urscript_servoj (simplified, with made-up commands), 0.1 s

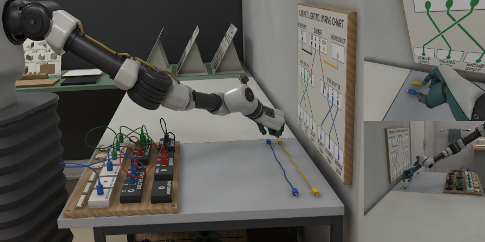R joints 0 56 59 37 -24 82, 417 -739 876, 60 13 -79, 21 -98 0, 12, tips 15 28 124, 15 66 125, 6 43 74, -10 40 66, -21 39 60. Torso joints 397. Base. Camera -1261 -897 1363, 93 25 -25, 25 -97 -6
servoj([0.0037, 0.9792, 1.0313, 0.6380, -0.4269, 1.4273])
rq_move(224)
set_thumb([0.015, 0.028, 0.124])
set_index([0.015, 0.066, 0.125])
set_middle([0.006, 0.043, 0.074])
set_ring([-0.010, 0.040, 0.066])
set_little([-0.021, 0.039, 0.060])
set_torso([0.397])
set_base([0.000, 0.000, 0.0000])

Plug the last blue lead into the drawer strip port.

servoj([0.0714, 0.9402, 0.9679, 0.6706, -0.4123, 1.3246])
set_middle([0.006, 0.044, 0.074])
set_little([-0.021, 0.039, 0.059])
